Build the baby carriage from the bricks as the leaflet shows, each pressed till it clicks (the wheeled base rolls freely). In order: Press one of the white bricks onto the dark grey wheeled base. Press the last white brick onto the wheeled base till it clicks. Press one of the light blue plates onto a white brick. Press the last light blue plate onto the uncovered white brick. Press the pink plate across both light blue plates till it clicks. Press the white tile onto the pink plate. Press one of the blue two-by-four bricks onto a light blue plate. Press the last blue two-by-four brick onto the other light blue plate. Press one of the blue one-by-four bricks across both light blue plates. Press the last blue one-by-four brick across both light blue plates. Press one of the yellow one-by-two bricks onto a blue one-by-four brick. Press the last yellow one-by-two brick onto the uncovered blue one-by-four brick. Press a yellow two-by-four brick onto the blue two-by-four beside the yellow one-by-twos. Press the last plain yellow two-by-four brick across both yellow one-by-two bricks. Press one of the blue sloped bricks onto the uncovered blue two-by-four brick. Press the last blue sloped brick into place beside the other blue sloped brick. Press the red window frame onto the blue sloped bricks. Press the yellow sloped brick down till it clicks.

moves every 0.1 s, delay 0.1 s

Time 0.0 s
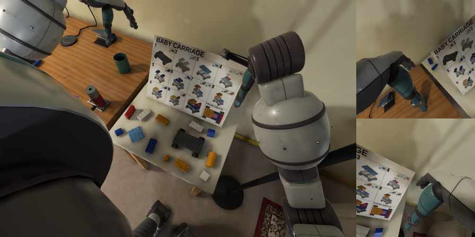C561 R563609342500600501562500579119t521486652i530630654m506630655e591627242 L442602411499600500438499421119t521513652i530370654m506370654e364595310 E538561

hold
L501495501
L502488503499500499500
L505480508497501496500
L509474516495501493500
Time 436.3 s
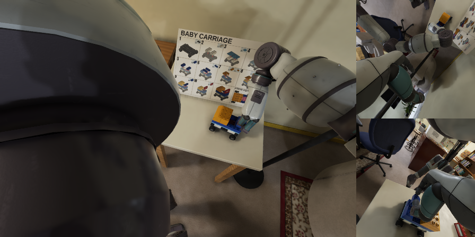C562 R567642322497600495456494410007t524539633i526578636m509555579e603566248 L593508344584544532509431572053t522492653i521392654m509446593e443452362 E567562

R500508500
R500505500e498508498
R500502500
hold
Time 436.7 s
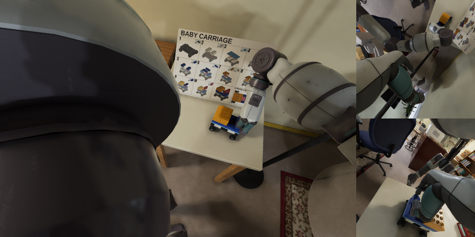C562 R567646322497600495456494410007t524539633i526578636m509555579e602569248 L593508344584544532509431572053t522492653i521392654m509446593e443452361 E567562

hold
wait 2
R500501500
hold
R499502500
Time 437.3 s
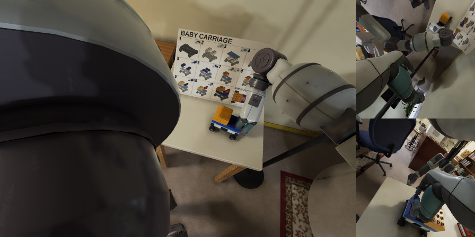C562 R567646322497600495456494410007t524539633i526578636m509555579e602570248 L593508344584544532509431572053t522492653i521392654m509446593e443452361 E567562

R500502501
R500502501
R501502502
hold
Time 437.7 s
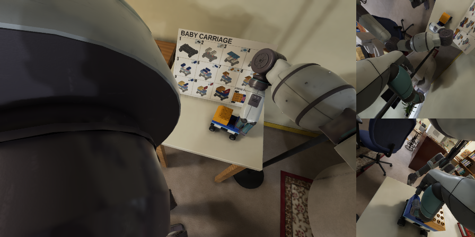C562 R567647323497600495456494410007t524539633i526578636m509555579e602570248 L593508344584544532509431572053t522492653i521392654m509446593e443453362 E567562

hold
R500502500
hold
hold
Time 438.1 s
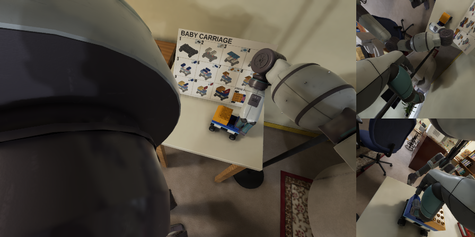C562 R567647323497600495456494410007t524539633i526578636m509555579e602571248 L593508344584544532509431572053t522492653i521392654m509446593e443452362 E567562

hold
hold
Rt500502499i500497499
Rt500501500i500499500
Rt500499500i500501500
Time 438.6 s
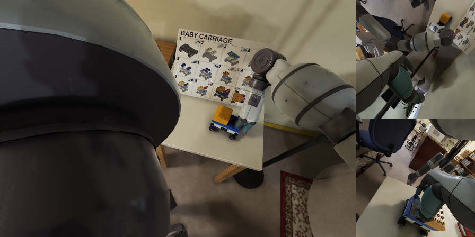C562 R567647323497600495456494410007t524539633i526578636m509555579e602571248 L593509344584544532509431572053t522492653i521392654m509446593e443452362 E567562

hold
Rt500498500i500502500
Rt500497501i500502500
Rt500496501
hold
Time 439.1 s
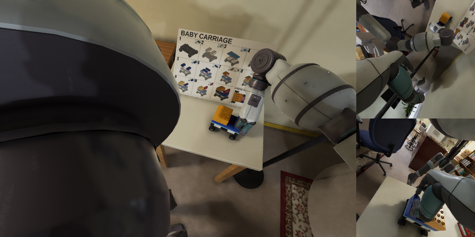C562 R567647323497600495456494410009t524538632i526580636m509555579e602571248 L593508344584544532509431572053t522492653i521392654m509446593e443453362 E567562

R501499500t500496501
R501494500
R500489500
R500485500t501500501m500499506
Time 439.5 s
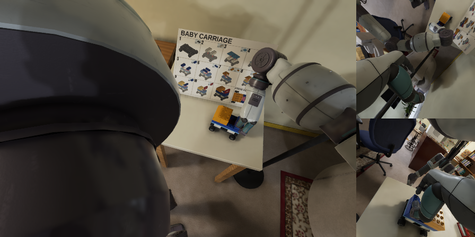C562 R567646323497600495456494410013t524535633i526581636m509555579e602570248 L593508344584544532509431572053t522492653i521392654m509446593e443452361 E567562

R500485500m500500507
R500487500t500501500m500501509
R499492500500500500500m500500508
hold
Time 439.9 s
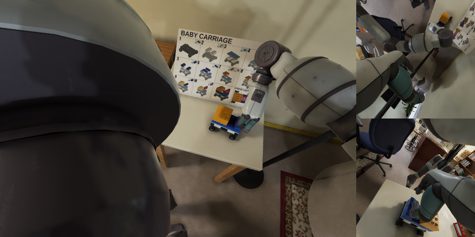C562 R567640323497600495456494410012t524535633i526581636m509555588e603568248 L593508344584544532509431572053t522492653i521392654m509446593e443453362 E567562

Rm500500503
hold
Rm500500501
Rt500499502i499502502m499500502
Rt501492510i499512512m499501514
Rt501475519i500529519m498513538
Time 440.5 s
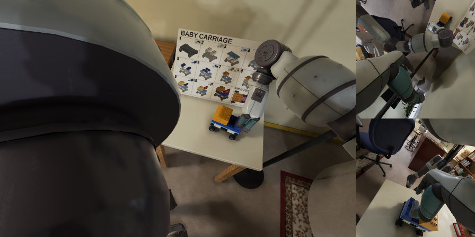C562 R567639323497600495456495410013t524535634i525582638m508554594e603568247 L593508344584544532509431572053t522492653i521392654m509446593e443452362 E567562

Rt500462517i502540514m497548555
Rt498462508i505533504m498571544
Rt498475500i504515499m499560520
Rt497489498i503506498m500530503
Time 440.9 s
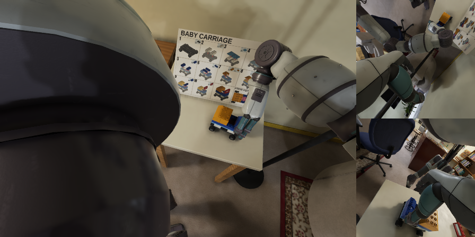C562 R567640323497600495456495410105t524493653i528626654m505611654e603568247 L593508344584544532509431572053t522492653i521392654m509446593e443452361 E567562

Ri501503500m500510500
hold
hold
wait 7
R500496499500505500500t500507502i500494502m500499500
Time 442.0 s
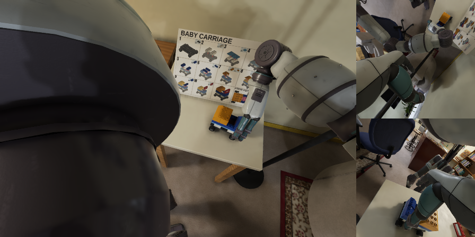C562 R567640323497600495456495410119t521487652i530630653m505630655e603568247 L593508344584544532509431572053t522492653i521392654m509446593e443452361 E567562

R500493499501511499500t500510502i500491502m500496500
R501493500501516499500t500513501i500489501m500492500e509499488
R501495499501518499500t500512500i500489500m500490500e509501486
R500496499501519500500t500510500i500491500m500490500e509503484
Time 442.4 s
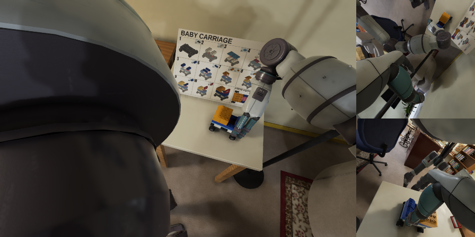C562 R567637323498600496444496417106t521497654i530620655m505625655e605567245 L593508344584544532509431572053t522492653i521392654m509446593e443453362 E567562

R500497500501519500500t500509500i500491500m500490500
R499498500501519500500t500510500i500490500m500489500
R500498500501519499500t500511500i500491500m500489500
R500497500501520499500t500510500i500491500m500489500
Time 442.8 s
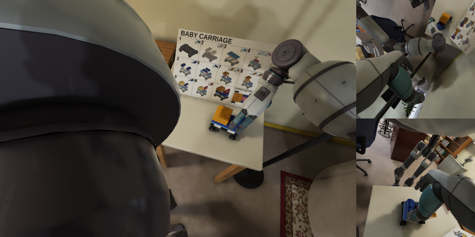C562 R567636323498600498423497436080t521509654i530607655m505612655e609569238 L593509344584544532509431572053t522492653i521392654m509446593e443453362 E567562

R500497499501520499500t500509500i500490500m500489500e510502481
R500497499501519499500t500508500i500489500m500489500
R501497500501519499500t500508500i500489500m500489500
R500497500501519499500t500509500i500489500m500489500
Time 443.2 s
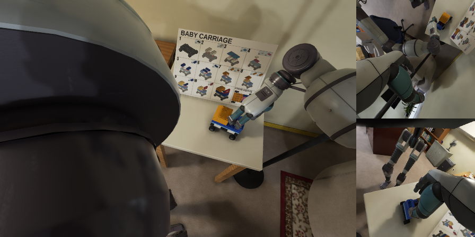C562 R567635323500600499408500460055t521521654i530595655m506598655e612570231 L593508344584544532509431572053t522492653i521392654m509446593e443453362 E567562

R500498500501519499500t500509500m500489500
R500497500501519499500t500508500i500494500m500494500e508501480
R500497500501519499500t500504500m500495500
R500497499501519499500t500500499i500497499m500498499
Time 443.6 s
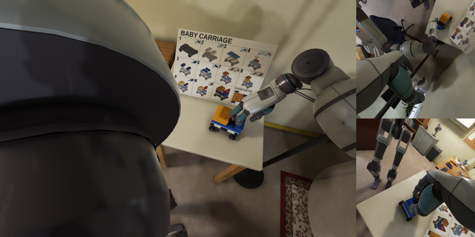C562 R567634323502600500401502487032t521531654i530584655m506585655e615572223 L593508344584544532509431572053t522492653i521392654m509446593e443453362 E567562

R499498499500519499500t500504499i500496499m500497499
R500498500500519499500t500501500i501500500m500499500e507499482
R500497501500519499500t500501500i500501500
R500497500500519499500
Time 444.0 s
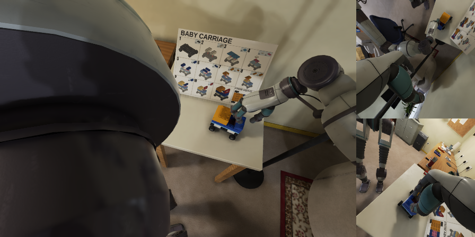C562 R567632323504600499401504515026t522535653i530580654m506582654e618572216 L593508344584544532509431572053t522492653i521392654m509446593e443453362 E567562

R500497500500519499500
R500498500500520499500
R500498500500520499500e505494485
R500497500500519499500
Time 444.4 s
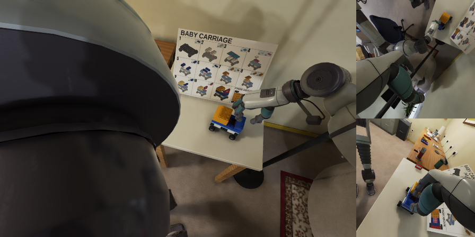C562 R567631323505600497410506542027t522534653i530581654m506582655e620571209 L593508344584544532509431572053t522492653i521392654m509446593e443453362 E567562

R501497500500519499500
R499499500500519499500
R500498500499519499500
R501498501499519499500
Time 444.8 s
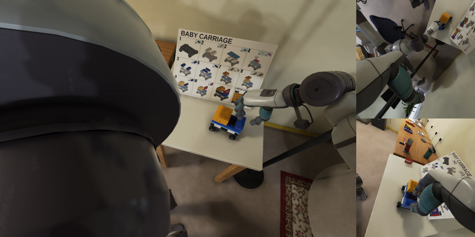C562 R567631323506600495425508566027t522534653i530581654m506582655e622569205 L593509344584544532509431572053t522492653i521392654m509446593e443453362 E567562

R501500501499519499500
R501501500500519499500
R501502500500519499500e502498495
R500502500499519499500
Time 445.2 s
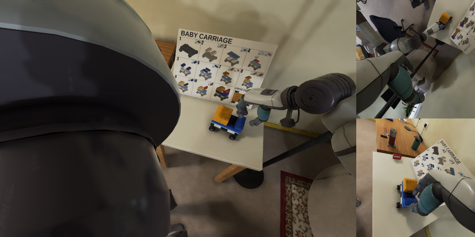C562 R567630323505600492446510584027t522534653i530582654m506582655e623568202 L593509344584544532509431572053t522492653i521392654m509446593e443453361 E567562

R501502501499520499500
R501502501499520499500
R501502500499519499500
R500502500499519500500
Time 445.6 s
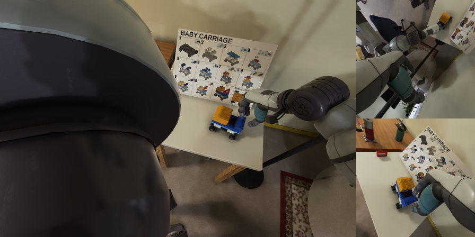C562 R567631323503599489472511595027t522534653i530582654m506582655e623568201 L593508344584544532509431572053t522492653i521392654m509446593e443452361 E567562

R500503500499519500500
R501503500498519499500
R501503501498519499500
R501503501499519500500e496506506
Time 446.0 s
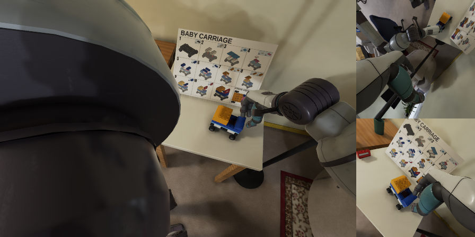C562 R567632323500599487500513599027t522534653i530582654m506582655e622572202 L593508344584544532509431572053t522492653i521392654m509446593e443452362 E567562

R500503500499519500500
R501502500499519499500
R500503500498519500500
R500502500498519500500
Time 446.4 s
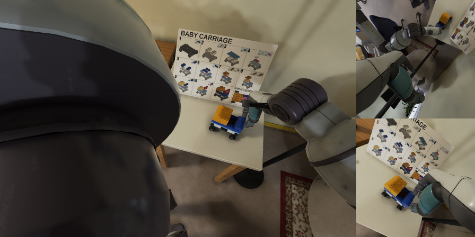C562 R568633323495599486527515595027t522534653i530582654m506582655e620576204 L593509344584544532509431572053t522492653i521392654m509446593e443452362 E567562

R501502500499519500500
R501503500499519500500
R500503500499519500500e494508511
R500503500499519500500
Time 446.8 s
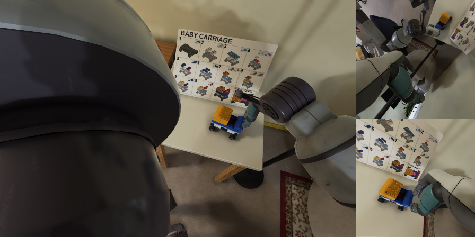C562 R568634323490599486552517583027t522534653i530582654m506582655e617581207 L593509344584544532509431572053t522492653i521392654m509446593e443452361 E567562

R501503500499519500500
R500503500498519500500
R501502500498519500500e492508512
R501503500499519501500
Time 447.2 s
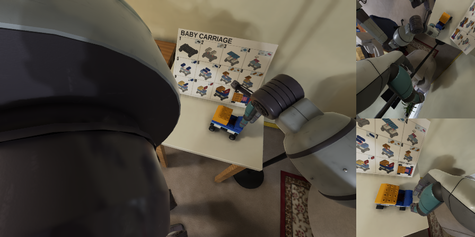C562 R568635323485598488573519565027t522534653i530582654m506582655e614585211 L593508344584544532509431572053t522492653i521392654m509446593e443452361 E567562

R501503500499519501500
R500504499499519501500
R501502499499519500500e493507511
R500503499499519500500e499494512
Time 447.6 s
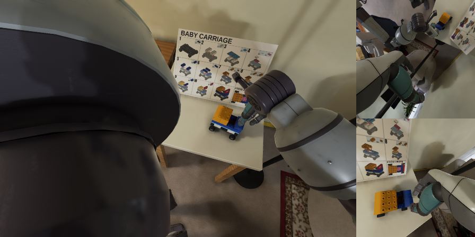C562 R568636323480598492588521542027t522534653i530582654m506582655e610590215 L593509344584544532509431572053t522492653i521392654m509446593e443452361 E567562

R500502500499519501500e505481514
R501502500500519501500e507476514
R501503500500519501500e507476514
R501502499500519501500e506475515
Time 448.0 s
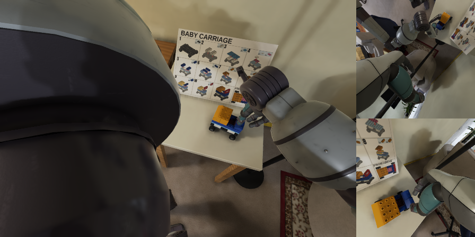C562 R568637323477597497596523516027t522534653i530582654m506582655e611584220 L593508344584544532509431572053t522492653i521392654m509446593e443452361 E567562

R501501499499520501500e505474514
R500502499499520502500e504475514
R500502500500519501500e503477513
R500503499500519501500e500490509
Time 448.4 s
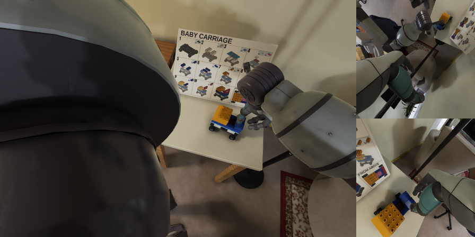C562 R568638323476597504596525488027t522534653i530582654m506582655e613574225 L593508344584544532509431572053t522492653i521392654m509446593e443452361 E567562

R501503499500519501500
R501505499500516501500
R500506500500513501500
R499504500500508501500
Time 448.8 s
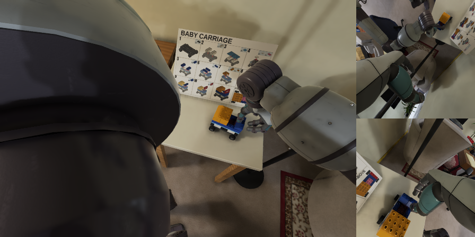C562 R569640323476596511589526463027t522534653i530582654m506582655e612574228 L593509344584544532509431572053t522492653i521392654m509446593e443452361 E567562

hold
R500500500
hold
hold
R498501500
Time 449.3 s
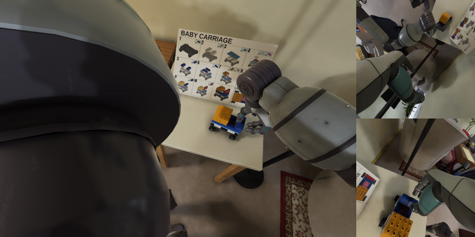C562 R569641323476596513586527457027t522534653i530582654m506582655e611576228 L593508344584544532509431572053t522492653i521392654m509446593e443452361 E567562

R496502501500499500500
R497506501
R499510500
R500510499
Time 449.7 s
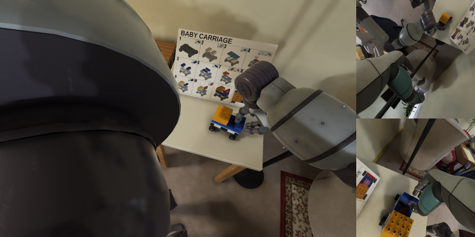C562 R568643323476596513587527458027t522534653i530582654m506582655e611577228 L593508344584544532509431572053t522492653i521392654m509446593e443452361 E567562

R500507500
R501503500
hold
hold
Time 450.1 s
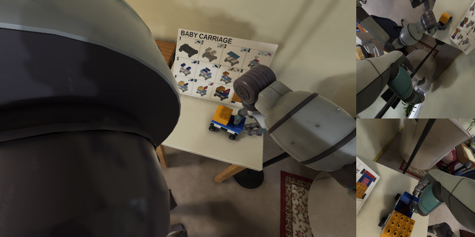C562 R568645323476596513587527458027t522534653i530582654m506582655e610579228 L593508344584544532509431572053t522492653i521392654m509446593e443452361 E567562

hold
Rt500503500i500497500m500496500
Rt500504500i500496500m500495500
Rt500504500i500496500m500495500
Rt500504500i500495500m500495500
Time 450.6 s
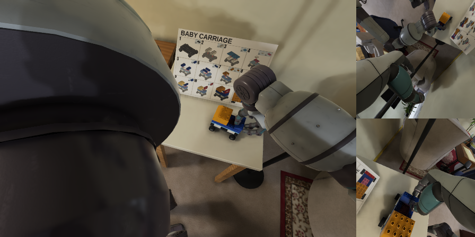C562 R568645323476596513587527458021t522537653i529578654m506578655e610579228 L593508344584544532509431572053t522492653i521392654m509446593e443452361 E567562

Rt500503500i500495500m500495500
Rt500501500i500495500m500499500
Ri500499500m500499500
Rt500507498i500497499m500498499
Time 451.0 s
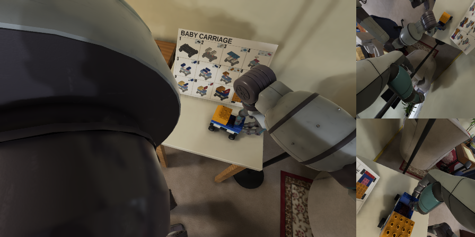C562 R568645323476596513587527458016t522538653i529574655m506575655e610579228 L593508344584544532509431572053t522492653i521392654m509446593e443452361 E567562

Rt501514496i500493497m500495498
Rt501517495i500491496m501494497
hold
Ri500491497m500494498
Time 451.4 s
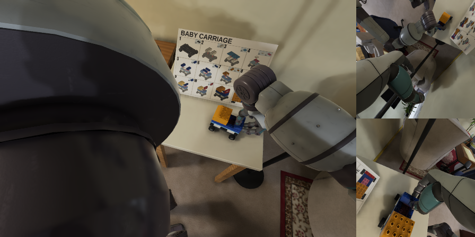C562 R568645323476596513587527458012t522541653i530573654m506574654e610579228 L593508344584544532509431572053t522492653i521392654m509446593e443452361 E567562

hold
hold
R500504500e500498501
R500507500
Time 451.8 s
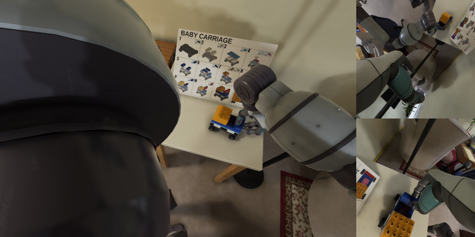C562 R568645323476596513587527458012t522541653i530573654m505573654e610579228 L593508344584544532509431572053t522492653i521392654m509446593e443453361 E567562

R500509500
R500511500t501511497i500494498m501496498
R500511500t501508498i500496499m501497499
R500512500t500505499i500498499m500499499
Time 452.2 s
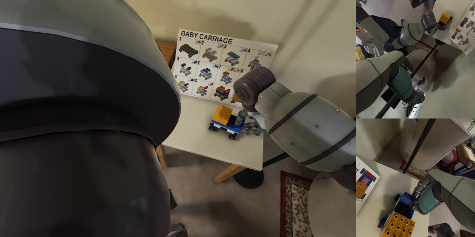C562 R568647324476596513587528458012t522540653i530573654m506573654e611579228 L593509344584544532509431572053t522492653i521392654m509446593e443453362 E567562

R500512500
hold
hold
hold
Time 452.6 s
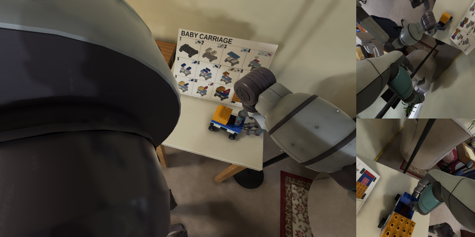C562 R568647324475596514586528458014t521538653i530573653m505573653e611579228 L593509344584544532509431572053t522492653i521392654m509446593e443453362 E567562

R499509500
R499506500
R499504500i500498500
R500502500
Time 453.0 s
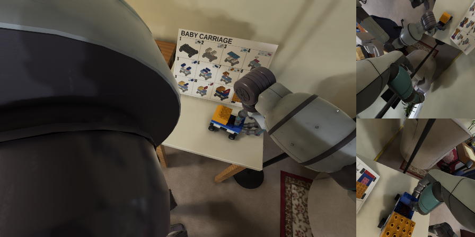C562 R568647323475596513586528458014t521538653i530573654m505573654e611579228 L593509344584544532509431572053t522492653i521392654m509446593e443452362 E567562

hold
hold
Rt501506499
hold
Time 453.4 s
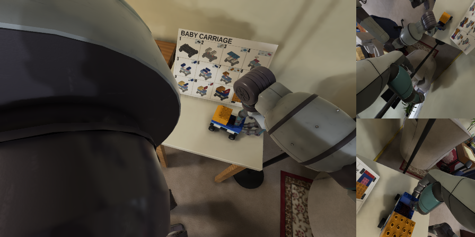C562 R568646323476596513586528458014t521539653i530574654m505574654e610579228 L593508344584544532509431572053t522492653i521392654m509446593e443453362 E567562

Rt500504499
Rt500501500i500499500m500499500
Rt500499500i500501500m500501500
hold
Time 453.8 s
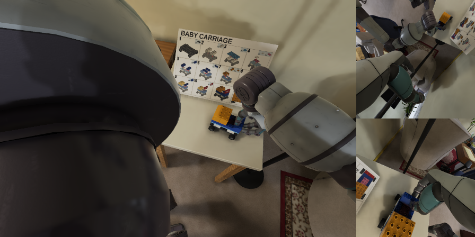C562 R568646323476596513587527458015t521538653i530574654m505574654e610579228 L593508344584544532509431572053t522492653i521392654m509446593e443452362 E567562

Rt500499500i500502500m500502500
hold
Rt500498500i500503500m500503500
Rt500496500i500504500m500504500
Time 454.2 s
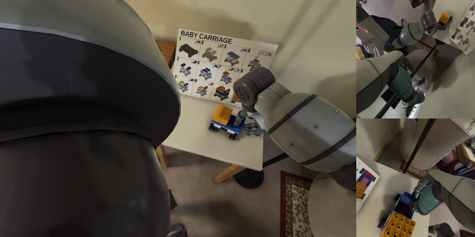C562 R568647323476596513587527458019t521536653i530576654m505576654e610579228 L593508344584544532509431572053t522492653i521392654m509446593e443452362 E567562

Rm500503500
Rm500502500
R500499500t500501500i500502500m500502500
R500495500m500502500
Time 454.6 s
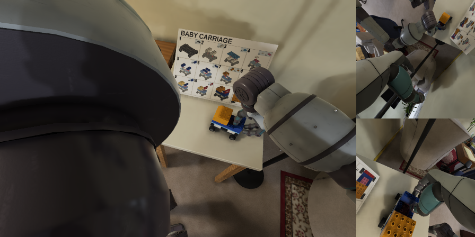C562 R568647323476596513587527458026t521533653i530579654m505579654e610579228 L593508344584544532509431572053t522492653i521392654m509446593e443452361 E567562

R500490500i500502500
R500486500
R500485500e504490503
R499486500e505485504
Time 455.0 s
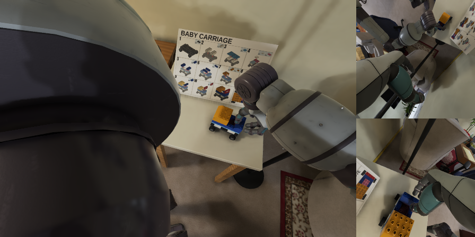C562 R568643323476596513587527458027t521534653i530582654m505581654e611578228 L593508344584544532509431572053t522492653i521392654m509446593e443452361 E567562

R499489500e504485504
Re502490502
R500499500
hold
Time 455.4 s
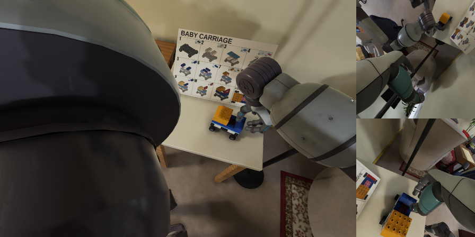C562 R568639323476596513587527458027t521534653i530582654m505581654e612572229 L593508344584544532509431572053t522492653i521392654m509446593e443452361 E567562

hold
Rt500499500i499503501m501500500
Rt500489502i498514503m501492495
Rt500474503i496527503m502475472
Rt500460500i493538499m502473451
